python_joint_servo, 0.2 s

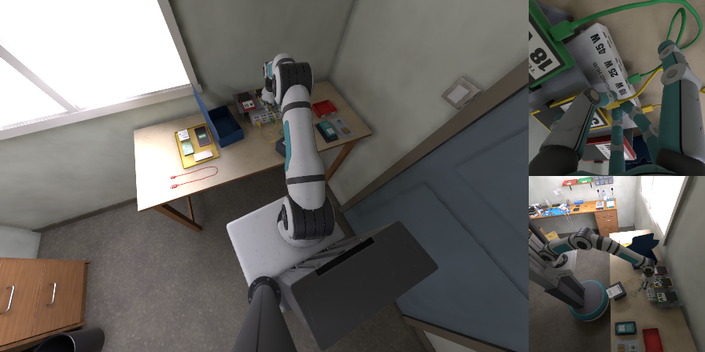R joints 20 59 63 -1 48 -114, 746 -250 950, 15 -7 -99, -7 99 -9, 10, tips 0 -13 147, 90 -29 145, 8 10 147, -7 11 147, -94 -31 143. Torso joints 766. Base. Camera 1 157 1692, 41 -21 -89, -44 -90 0
arm.servo_j([0.344, 1.030, 1.100, -0.024, 0.843, -1.982])
arm.gripper.move(0.010)
arm.move_thumb(0.000, -0.013, 0.147)
arm.move_index(0.090, -0.029, 0.145)
arm.move_middle(0.008, 0.010, 0.147)
arm.move_ring(-0.007, 0.011, 0.147)
arm.move_little(-0.094, -0.031, 0.143)
torso.move(0.766)
base.move(0.000, 0.000, 0.000)

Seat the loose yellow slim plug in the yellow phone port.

arm.servo_j([0.347, 1.017, 1.124, -0.015, 0.815, -1.989])
arm.gripper.move(0.000)
arm.move_thumb(0.000, -0.006, 0.143)
arm.move_index(0.091, -0.029, 0.144)
arm.move_middle(0.004, 0.005, 0.144)
arm.move_ring(-0.004, 0.006, 0.144)
